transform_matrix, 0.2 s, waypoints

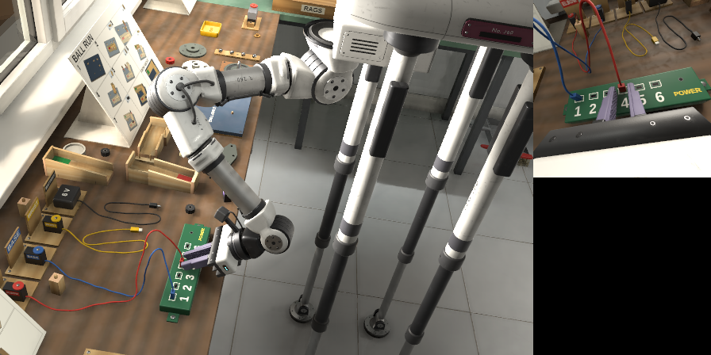R 479 312 774, 83 0 -56, 0 -100 0, 20. Base. Camera 333 1145 1764, 0 -76 -65, -99 -10 12
matrix: 0.564 0.005 0.826 0.479 0.003 -1.000 0.003 0.312 0.826 0.001 -0.564 0.774; gripper: 0.020
base: 0.000 0.000 0.000

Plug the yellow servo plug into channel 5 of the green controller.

matrix: 0.668 0.008 0.744 0.468 0.011 -1.000 0.002 0.310 0.744 0.007 -0.668 0.799
